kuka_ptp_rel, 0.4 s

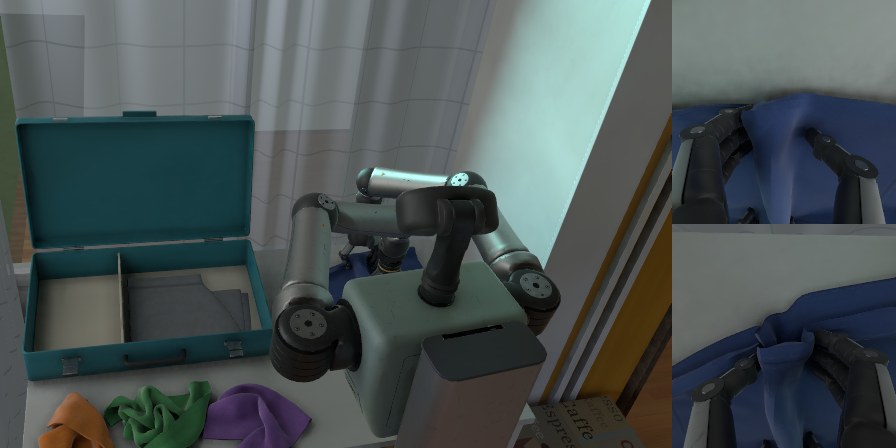R joints 98 11 -128 58 -63 25 -130, 666 -169 21, 0 -1 -100, 0 -100 1, 52, tips 0 -29 144, 23 40 147, 0 40 147, -23 40 147. L joints 98 -17 -114 72 -66 15 88, 475 -156 20, 0 -2 -100, 5 100 -2, 58, tips 0 33 145, 23 -40 147, 0 -43 147, -23 -44 147. Torso joints 665. Base. Camera -734 599 1320, 73 -35 -59, -34 -93 13

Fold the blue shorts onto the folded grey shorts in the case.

R: PTP_REL {A1 0.02, A2 0.08, A3 0.03, A4 0.13, A5 0.03, A6 -0.07, A7 0.03}
R: GRIP(82.2)
R: SET_thumb({thumb_x 0.0, thumb_y -29.5, thumb_z 3.1})
R: SET_index({index_x 0.0, index_y 22.1, index_z 1.1})
R: SET_middle({middle_x 0.0, middle_y 21.5, middle_z 1.1})
R: SET_ring({ring_x 0.0, ring_y 22.4, ring_z 1.3})
L: PTP_REL {A1 0.03, A2 0.03, A3 0.04, A4 0.07, A5 -0.04, A6 -0.03, A7 0.03}
L: GRIP(82.9)
L: SET_thumb({thumb_x 0.0, thumb_y 19.3, thumb_z 0.1})
L: SET_index({index_x 0.0, index_y -12.5, index_z 0.1})
L: SET_middle({middle_x 0.0, middle_y -10.8, middle_z 0.0})
L: SET_ring({ring_x 0.0, ring_y -9.7, ring_z -0.4})
